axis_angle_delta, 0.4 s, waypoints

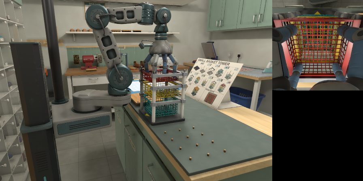R 400 -130 240, 0 0 -100, 80 60 0, 119, tips 0 -69 158, 68 0 158, 0 68 158, -69 0 158. Base. Camera -86 -868 391, 42 87 -26, 90 -43 -1

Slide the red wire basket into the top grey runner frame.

position: 0.5 -0.1 0.0; gripper: 14.8; thumb: 0.0 -0.3 -0.2; index: 1.1 0.0 -0.3; middle: 0.0 1.0 -0.3; ring: -0.6 0.0 -0.2
